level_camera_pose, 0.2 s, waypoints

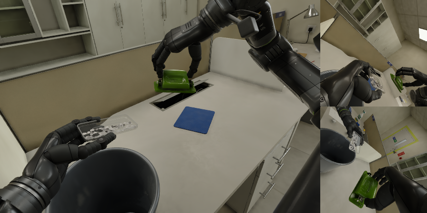R 31 173 446, -13 94 32, -99 -12 -6, 61, tips 17 11 125, 21 87 125, 4 86 126, -12 80 122, -28 82 109. L -130 219 277, 78 5 62, 62 -5 -78, 46, tips 16 -16 124, 21 -83 126, 4 -72 125, -12 -72 122, -27 -74 109. Camera 633, -3 52 85, 100 6 0
R508543361487594532401488494061t500500500i500500500m500500500r500500500l500500500 L468555319578505562562495422046t500500500i500500500m500500500r500500500l500500500

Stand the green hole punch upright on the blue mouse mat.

R512548373492594533401490505046t501531494i499477498m501491499 L463557314569512571572496431031t501486498i499513499
